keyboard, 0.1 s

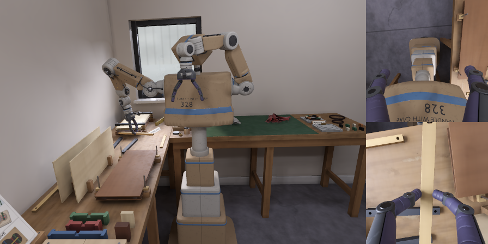R -367 535 1575, 25 97 -7, -25 -1 -97, 16, tips 0 -17 146, 0 16 146. L 12 222 1143, 0 100 0, -100 0 8, 126, tips 0 75 146, 0 -74 147. Base. Camera 688, -1 29 96, 100 5 0

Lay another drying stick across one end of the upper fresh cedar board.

R> d1 s1 x15 L> d1 s1 B 18 14 2.3
